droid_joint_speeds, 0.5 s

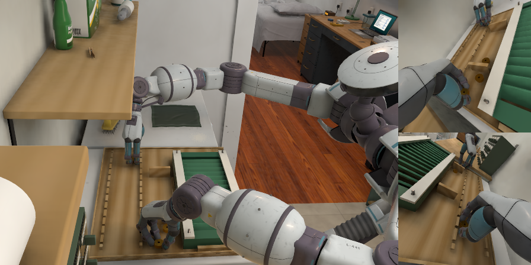R joints 127 39 -88 68 119 -70 -55, 898 -182 32, 0 0 -100, 18 98 0, 18, tips 21 38 153, 33 77 154, 8 77 154. L joints 131 57 -92 97 92 -54 0, 823 246 32, -1 1 -100, -76 65 1, 18, tips 22 -39 152, 33 -76 154, 8 -78 154. Torso joints 271. Base. Camera 873 1059 825, -14 -87 -48, -99 12 7

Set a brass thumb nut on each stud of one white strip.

[0.09, 0.02, 0.04, 0.03, 0.00, -0.08, 0.09, 0.97, -0.002, -0.005, 0.001, 0.000, 0.004, 0.000, 0.000, 0.000, 0.000, 0.08, 0.01, 0.08, 0.02, 0.06, -0.13, 0.00, 0.97, -0.002, 0.006, 0.001, 0.001, -0.002, 0.000, 0.001, -0.002, 0.001, 0.000, 0.000, 0.000, 0.000]
